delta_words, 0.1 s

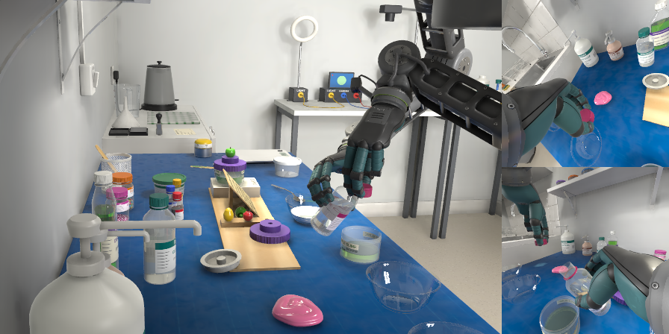R 192 325 1003, 2 70 -71, -87 -34 -36, 44, tips 13 16 124, 21 74 125, 4 75 125, -12 73 122. L 196 245 839, 0 100 0, 55 0 83, 25, tips 15 -29 124, 24 -67 125, 6 -70 125, -10 -43 56. Base. Camera 433, 1 25 97, 100 -3 0

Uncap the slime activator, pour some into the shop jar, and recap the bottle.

R left 1 down 15 away 11 tipaway 8 tipleft 10 close 15t504535490i500481496m500489497r501495499 L right 0 tipaway 0 close 15t501484495i499508498m500507498r500501501 B500500500
